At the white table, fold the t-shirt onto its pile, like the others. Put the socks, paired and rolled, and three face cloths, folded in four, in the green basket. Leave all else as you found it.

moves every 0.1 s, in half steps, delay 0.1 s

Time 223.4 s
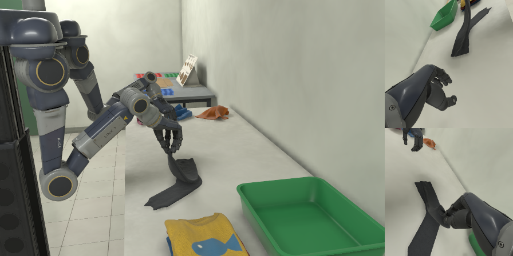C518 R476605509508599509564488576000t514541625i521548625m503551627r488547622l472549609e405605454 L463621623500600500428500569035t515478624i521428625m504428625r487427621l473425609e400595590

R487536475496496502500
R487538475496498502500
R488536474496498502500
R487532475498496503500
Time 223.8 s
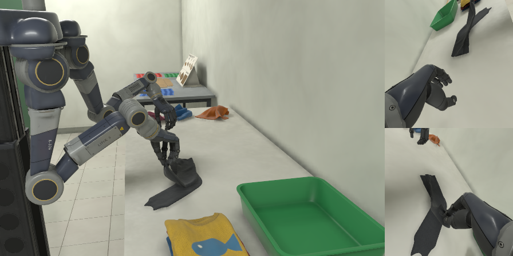C518 R473614503506600507563491577000t514541625i521548625m503551627r488547622l472549609e398604448 L463621623500600500428500569035t515478624i521428625m504428625r487427621l473425609e400595590

R491520485499498502500
hold
R498500499
hold
hold
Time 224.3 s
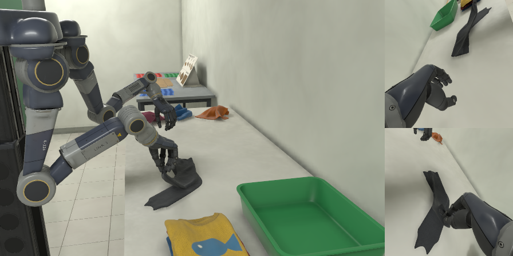C518 R472617501505600506562492578000t514541625i521548625m503551627r488547622l472549609e394603445 L463621623500600500428500569035t515478624i521428625m504428625r487427621l473425609e400595590

hold
hold
R498500499
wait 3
R495510492 L505494482500504500500t500495500i500505500m500505500r500506500l500505500
R492520486 L511490464500510500500t500490500i500510500r500510500l500510500
R490528482501500498500 L516488453500516500500i500504500m500505500r500505500l500505500
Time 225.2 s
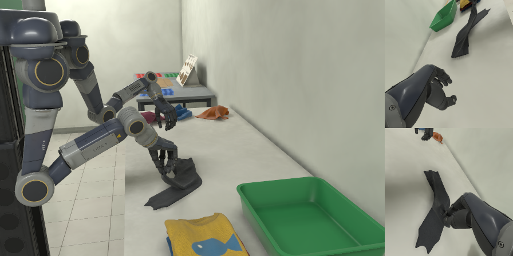C518 R472619500505600506562492578000t514541625i521548625m503551627r488547622l472549609e394603445 L464621621500600500429500571030t515476624i521431625m504431625r487431622l473428609e400595590

R490534479504500498500 L517486447500518500500t500497500i500505500m500505500r500505500l500505500
R490538479504500498500 L518486442498520499500i501500500m500502500
R490540479 L520486439498520499500t501498499i500503499
R488540478502500497500e472486470 L521486433498522499500t500499501i500501500m500502500
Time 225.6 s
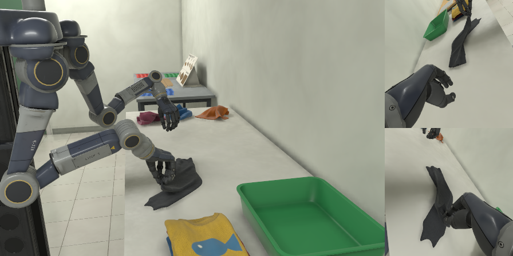C518 R470626497506600508561490578000t514541625i521548625m503551627r488547622l472549609e387601439 L467618611500600499438501579019t515470624i521437625m504436625r487437622l473435609e402596588

R488540478e473484471 L521488430497524501500t501498500i500502500
R488538478504500498500 L521490426497524501500t501492498i500505499m500503499
R488536481 L522490424498526499500t500498500i500501500m500501500
R491532485 L521492419498528499500t499502501i500499501
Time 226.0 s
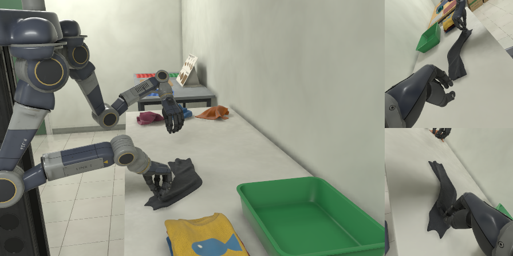C518 R467636492508599510561487578000t514541625i521548625m503551627r488547622l472549609e380597434 L473616593500600498456502590010t516465623i521440624m504438625r487438622l473435609e405596586

R493524488501500498500 L522492417498528499500
R494514491 L522494417498528499500
L520496416496528500500t500501500
L520500413496528500500
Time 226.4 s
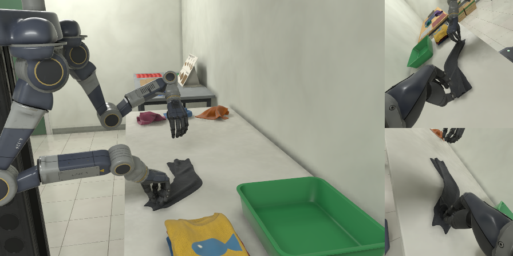C518 R466640490508599510561487578000t514541625i521548625m503551627r488547622l472549609e378596432 L478614575500600497477503597015t515468624i521438626m504438625r487438622l473435609e410596583

L518502412498528499500
L515504413498528499500
L514508414497528498500
L513510416496528500500
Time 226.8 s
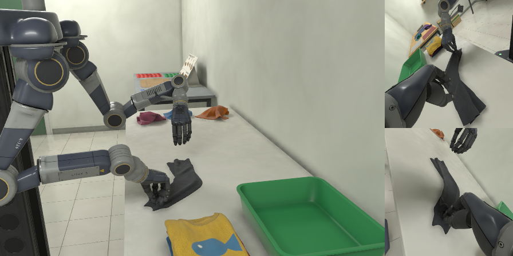C518 R466640490508599510561487578000t514541625i521548625m503551627r488547622l472549609e378596432 L482615558499600496496504600015t515469624i521438626m504438625r487438622l473435609e416594581

L512514418497526501500
L509518418498526499500
L507520422497526498500
L503524428498526499500
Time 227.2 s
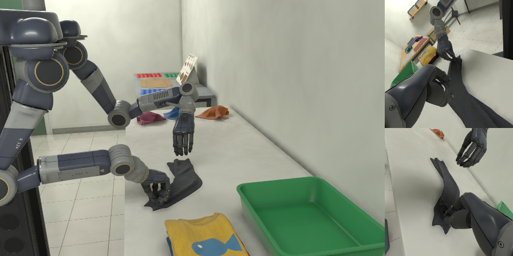C518 R466640490508599510561487578000t514541625i521548625m503551627r488547622l472549609e378596432 L485619537498600494519506598015t515469624i521438626m504438625r487438622l473435609e423592577

L501526432498524499500
L498530437498522499500
L496532443498520499500e522490483
L495534452497518498500
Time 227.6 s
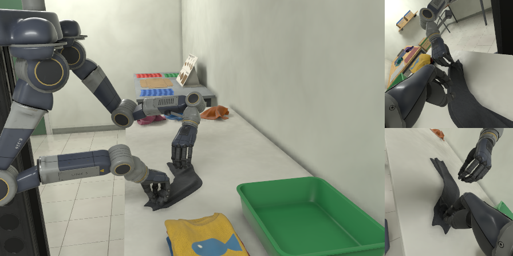C518 R466640490508599510561487578000t514541625i521548625m503551627r488547622l472549609e378596432 L485626522496600494537507593015t515469624i521438626m504438625r487438622l473435609e429590571

L492534460497518498500
L490532467498516499500
L490530475498514499500
L492518486
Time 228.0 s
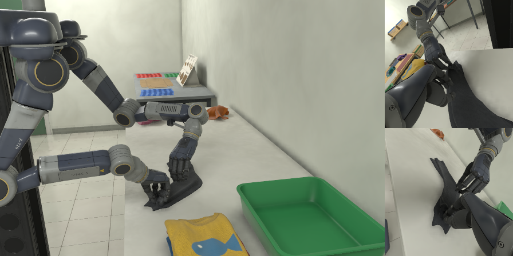C518 R466640490508599510561487578000t514541625i521548625m503551627r488547622l472549609e378596432 L484633513496600493549508587015t515469624i521438626m504438625r487438622l473435609e433588568

L498504496500502500500
hold
L497498501
hold
hold
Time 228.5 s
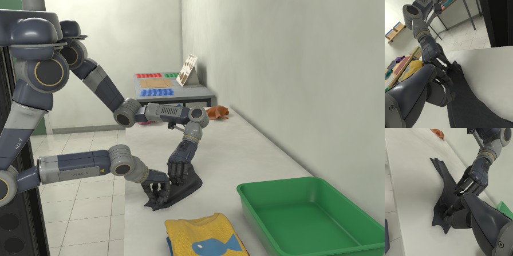C518 R466640490508599510561487578000t514541625i521548625m503551627r488547622l472549609e378596432 L484635512496600493551508586015t515469624i521438626m504438625r487438622l473435609e433588566

R499500502
R498500503 L498500503
hold
R499498502
L497498501
hold
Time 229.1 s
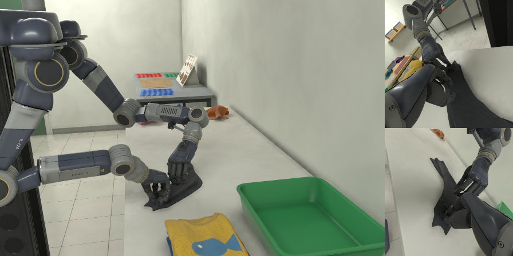C518 R466640490508599510561487578000t514541625i521548625m503551627r488547622l472549609e378596432 L484635512496600493551508586015t515469624i521438626m504438625r487438622l473435609e433588566

hold
L492506497503502499500
L487512494505502496500
L485516493506504494500
L486516496507504497500
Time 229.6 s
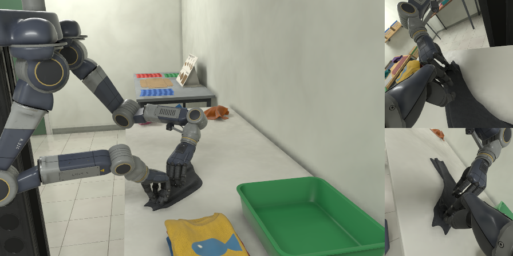C518 R466640490508599510561487578000t514541625i521548625m503551627r488547622l472549609e378596432 L482637512498600495552505585015t515469624i521438626m504438625r487438622l473435609e432589566

L484514495507504497500
L486514496505502496500
L490508496504502498500
hold
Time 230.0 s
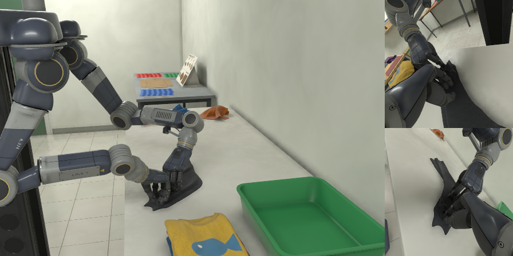C518 R466640490508599510561487578000t514541625i521548625m503551627r488547622l472549609e378596432 L480640511500600499554501584015t515469624i521438626m504438625r487438622l473435609e430591566

hold
hold
L499500502
L499504502
L497506501
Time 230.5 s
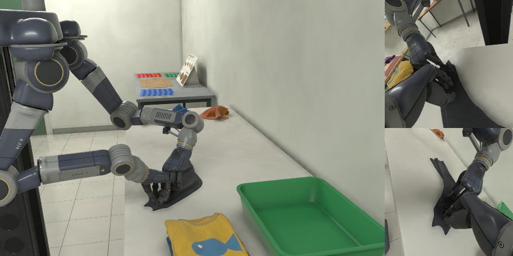C518 R466640490508599510561487578000t514541625i521548625m503551627r488547622l472549609e378596432 L479640511500600500555500584015t515469624i521438626m504438625r487438622l473435609e430590566

L498506499
L498506499
L497504501
hold
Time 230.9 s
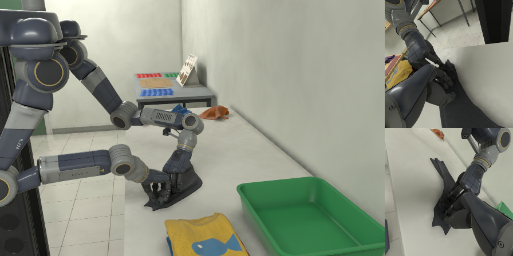C518 R466640490508599510561487578000t514541625i521548625m503551627r488547622l472549609e378596432 L479642510500600500555500584015t515469624i521438626m504438625r487438622l473435609e430591565

L499502502
L499504502i500499499
Lm499500500
hold
hold
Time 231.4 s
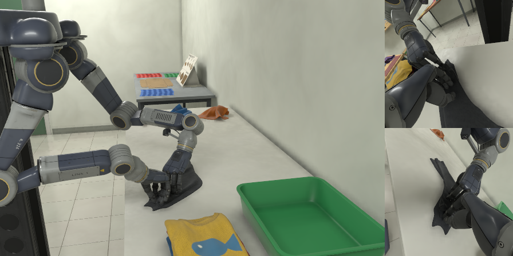C518 R466640490508599510561487578000t514541625i521548625m503551627r488547622l472549609e378596432 L479642511500600500555500584015t515469624i521438625m504438625r487438622l473435609e430591565

R497500498
R495500497t502513495i500497499m501497497r499506501l499505501 L497504501i500500501
R494498494t501494499i501513502m500513500r499514501l498517502 Lm500499500
R494498494t501478500i501526501m501520499r499524501l499524501
R493500496t501473500i501526500m501523500r500524500l501523499
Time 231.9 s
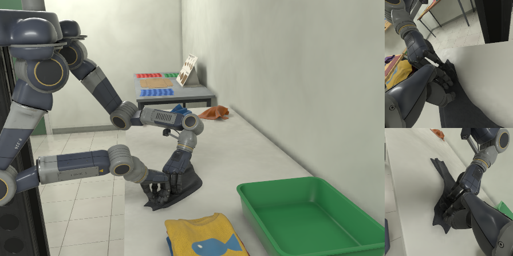C518 R466640489508599510561487578000t514541624i522551626m504555626r487553622l471556610e377595431 L479642511500600500555500584015t515469624i521438625m504438625r487438622l473435609e430591565

R495500497t500480500i499518499m501514499r501515499
R496500495t500492499i499509498m500508499r501509499l502508499 Lt501500500m501499501
R496498495
R493498496m500501500 Li501499500
